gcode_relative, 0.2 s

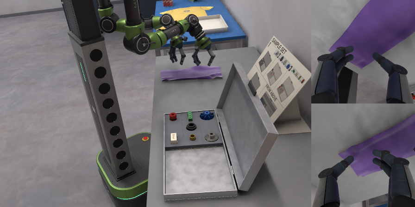R 441 -224 98, 1 2 -100, -54 84 1, 44, tips 0 -31 145, 12 30 146, -12 30 146. L 360 -81 89, -4 -3 -100, 12 -99 3, 44, tips 0 31 146, 12 -30 147, -12 -30 147. Base. Camera -433 -1416 778, 35 77 -53, 87 -48 -12

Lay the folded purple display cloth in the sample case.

T1 G91 G1 X-22.3 Y21.0 Z4.3 A-0.5 B0.1 C10.5 S44.4
T2 G91 G1 X36.3 Y-3.1 Z8.9 A0.7 B-0.2 C8.9 S44.1
